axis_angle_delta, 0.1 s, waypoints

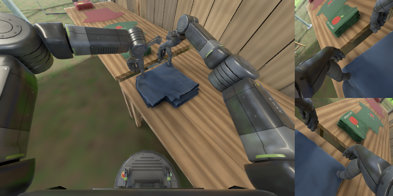R 702 -109 873, -18 -4 -98, 73 67 -16, 58, tips 15 10 124, 21 83 126, 4 83 125, -13 84 122, -28 86 109. L 600 41 872, -11 -15 -98, -88 -44 16, 57, tips 15 -11 124, 21 -83 125, 4 -83 125, -13 -83 121, -28 -85 109. Base. Head 0 47. Camera 148 0 1263, 56 0 -83, 0 -100 0

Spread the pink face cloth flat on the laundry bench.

right position: 0.1 0.1 1.2; rotation: 0.57 -0.82 0.00 1.8; gripper: 5.8; thumb: 0.0 0.0 0.0; index: 0.0 0.0 0.0; middle: 0.0 0.0 0.0; ring: 0.0 0.0 0.0; little: 0.0 0.0 0.0
left position: 0.2 0.1 1.2; rotation: 0.57 -0.82 0.00 1.8; gripper: 5.8; thumb: 0.0 0.1 0.0; index: 0.0 0.0 0.0; middle: 0.0 -0.1 0.1; ring: 0.0 0.0 0.0; little: 0.0 0.0 0.0
base: 0.0 0.0 0.0
head: 0.1 0.0
